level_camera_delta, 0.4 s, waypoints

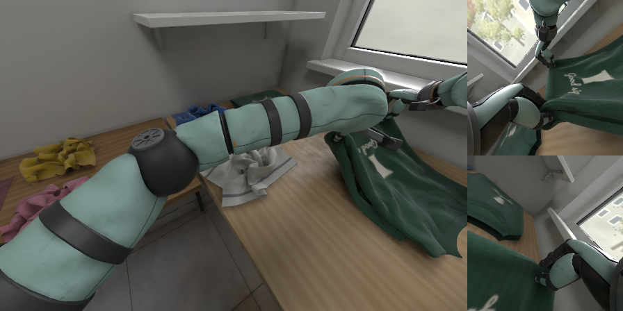R 456 251 438, 0 97 26, -1 -26 97, 2, tips 11 27 104, 18 40 105, 3 43 107. L 272 252 328, 16 97 21, -59 26 -76, 1, tips 12 -37 103, 17 -51 105, 5 -51 104. Base. Head 0 26. Camera 1217, 0 69 72, 100 0 0

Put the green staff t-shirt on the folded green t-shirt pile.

R501500499500500500498t507537479i496475484m502482489 L500499499500501500499t506467478i499523489m500509496 B604562501 E497502
